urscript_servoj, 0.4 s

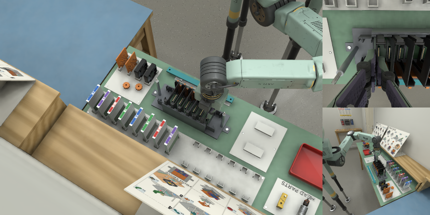R joints -54 109 76 121 67 92 118, 606 -73 92, 0 0 -100, -14 -99 0, 1. Torso joints 594. Base. Camera 1029 35 1146, -33 -22 -92, -39 92 -9
servoj([-0.9411, 1.8985, 1.3263, 2.1121, 1.1631, 1.6031, 2.0671])
rq_move(253)
set_torso([0.594])
set_base([0.000, 0.000, 0.0000])

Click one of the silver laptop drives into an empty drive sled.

servoj([-0.9415, 1.8970, 1.3294, 2.1149, 1.1661, 1.6003, 2.0661])
rq_move(223)
set_base([0.000, 0.000, 0.0001])
